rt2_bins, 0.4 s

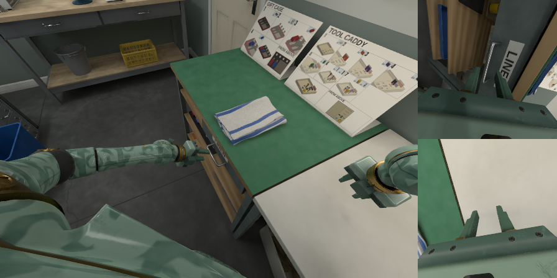R 485 -271 876, 28 -6 -96, -64 -75 -14, 40. L 500 213 718, 59 -52 -61, 47 -40 79, 34. Base. Head 24 52. Camera 142 31 1349, 56 25 -79, 41 -91 0

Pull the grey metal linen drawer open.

0 128 128 128 128 128 128 161 143 119 112 128 126 128 182 128 128 128 128 128
